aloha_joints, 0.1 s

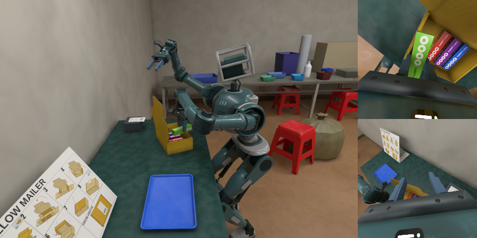R joints 120 46 -60 90 -81 87 17, 479 -171 463, 66 49 -57, 60 -80 1, 58. L joints 103 23 -81 110 -74 99 -68, 359 36 139, 0 0 -100, 39 -92 0, 32. Torso joints 253. Base. Camera 611 1110 672, -20 -90 -39, -97 23 -4
[1.798, 0.400, -1.420, 1.918, -1.291, 1.721, -1.187, 0.29, 2.091, 0.797, -1.041, 1.566, -1.422, 1.511, 0.304, 0.53, 0.253, 0.000, 0.000, 0.000]

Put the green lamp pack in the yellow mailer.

[1.762, 0.340, -1.430, 1.804, -1.347, 1.727, -1.454, 0.27, 2.092, 0.797, -1.040, 1.565, -1.421, 1.512, 0.304, 0.53, 0.253, 0.000, 0.000, 0.000]
